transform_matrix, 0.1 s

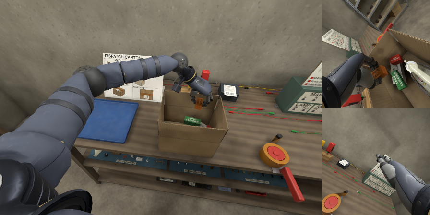R 548 -429 425, 52 11 -85, 83 18 53, 30, tips 56 104 74, 27 144 97, 4 153 102, -18 145 97, -40 123 85. L 634 61 240, 20 -1 -98, -9 100 -3, 24, tips 15 -27 124, 24 -66 125, 6 -67 125, -10 -43 56, -22 -41 51. Base. Head 23 46. Camera 125 31 693, 64 28 -71, 40 -92 0
right matrix: -0.213 0.829 0.517 0.548 0.977 0.181 0.111 -0.429 -0.002 0.529 -0.848 0.425; gripper: 0.030; thumb: 0.056 0.104 0.074; index: 0.027 0.144 0.097; middle: 0.004 0.153 0.102; ring: -0.018 0.145 0.097; little: -0.040 0.123 0.085
left matrix: -0.976 -0.089 0.198 0.634 -0.093 0.996 -0.011 0.061 -0.196 -0.029 -0.980 0.240; gripper: 0.024; thumb: 0.015 -0.027 0.124; index: 0.024 -0.066 0.125; middle: 0.006 -0.067 0.125; ring: -0.010 -0.043 0.056; little: -0.022 -0.041 0.051
base: 0.000 0.000 0.000
head: 0.409 0.795

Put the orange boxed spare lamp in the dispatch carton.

right matrix: -0.213 0.829 0.518 0.548 0.977 0.182 0.111 -0.428 -0.002 0.530 -0.848 0.426; index: 0.027 0.143 0.097; ring: -0.017 0.145 0.098; little: -0.040 0.123 0.084
left matrix: -0.976 -0.089 0.201 0.634 -0.094 0.995 -0.013 0.061 -0.198 -0.032 -0.980 0.189; gripper: 0.010; thumb: 0.017 -0.047 0.118; index: 0.022 -0.057 0.122; middle: 0.006 -0.059 0.121; ring: -0.010 -0.044 0.055; little: -0.021 -0.040 0.052
